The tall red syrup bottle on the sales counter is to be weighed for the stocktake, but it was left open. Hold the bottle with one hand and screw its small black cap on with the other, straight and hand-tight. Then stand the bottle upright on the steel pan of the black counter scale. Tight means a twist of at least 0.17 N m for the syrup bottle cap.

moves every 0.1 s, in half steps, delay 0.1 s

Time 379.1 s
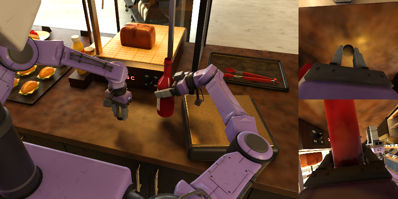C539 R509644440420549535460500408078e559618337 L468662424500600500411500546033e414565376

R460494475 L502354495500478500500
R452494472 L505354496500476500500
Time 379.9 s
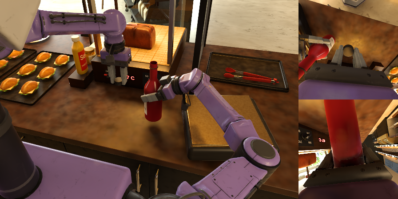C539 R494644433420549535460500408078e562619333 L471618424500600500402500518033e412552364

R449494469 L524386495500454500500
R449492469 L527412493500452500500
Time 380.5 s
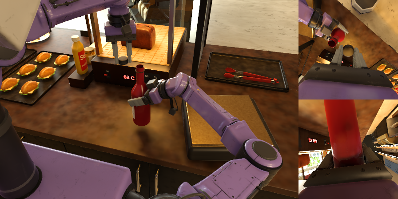C539 R482644427420549535460500409078e563619332 L477600423500600500402500479033e420555362

R460492477 L522510495500462500500
R471492482 L516514496502472499500
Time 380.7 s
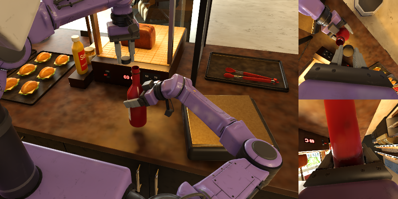C539 R478644425420549535460500409078e563619332 L479601423500600499405499468033e421556363

R479492485 L511512495502480499500
L505508496
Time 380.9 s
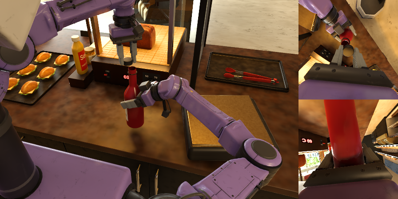C539 R476643424420549535460500409078e563619332 L480602423500600500407500462033e422557362

R495494493
hold
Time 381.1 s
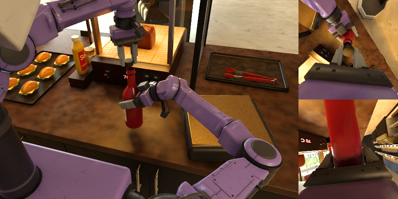C539 R475643424420549535460500408078e563619332 L481603422500600500408500460033e423557362

hold
hold
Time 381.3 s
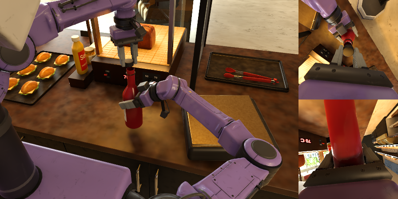C539 R475643424420549535460500408078e563619332 L481603422500600500408500460033e423556362

hold
L500498494
L503500490e495500504
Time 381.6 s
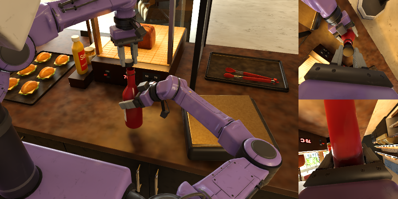C539 R475643424420549535460500408078e563619332 L481603422500600500408500460033e423556362

L505502487e493498503
L505504487
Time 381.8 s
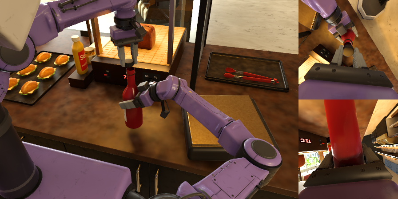C539 R475643424420549535460500408078e563619332 L481603422500600500408500460033e422556362

L504508490
L501510493
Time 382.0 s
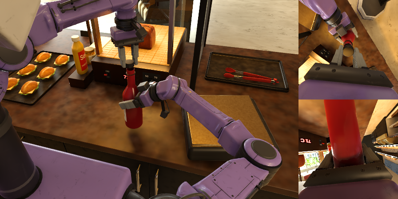C539 R475643424420549535460500408078e563619332 L481603421500600500408500460033e422556362

L502512495e494500507
L501512497e494500507
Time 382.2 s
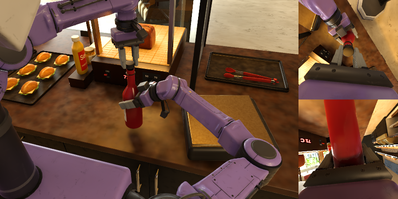C539 R475643424420549535460500408078e563619332 L482604421500600500408500460033e422556362

L499514498
L499514498
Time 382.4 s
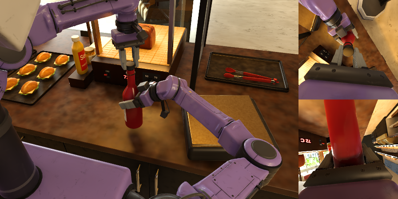C539 R475643424420549535460500408078e563619332 L482605421500600500408500460033e421556363

L498514496
L498512496
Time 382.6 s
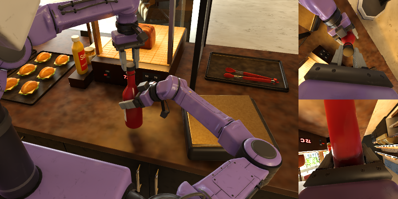C539 R475643424420549535460500408078e563619332 L482607421500600500408500460033e421556363

L498512496
L498512496
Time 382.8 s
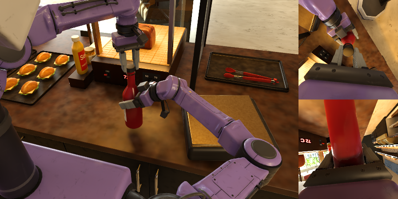C539 R475643424420549535460500408078e563619332 L482608421500600500408500460033e421556363

hold
hold
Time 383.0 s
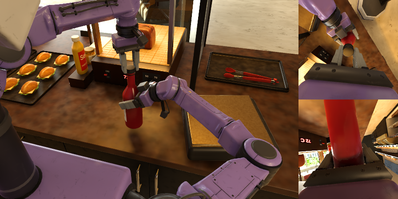C539 R475644424420549535460500408077e563619332 L482609421500600500408500460033e421556363

R501492497 L498496496
hold
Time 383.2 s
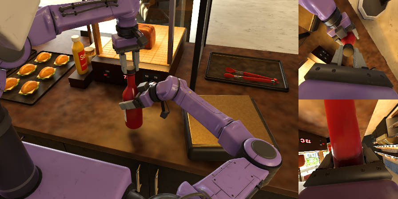C539 R475644424420549535460500408078e563619332 L482609421500600500408500460033e421556363

hold
hold
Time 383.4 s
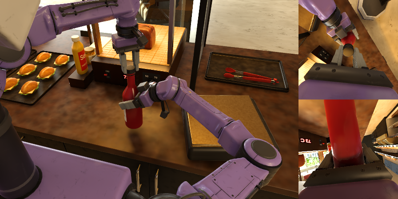C539 R475644424420549535460500408078e563619332 L482608421500600500408500460033e421556363

hold
hold
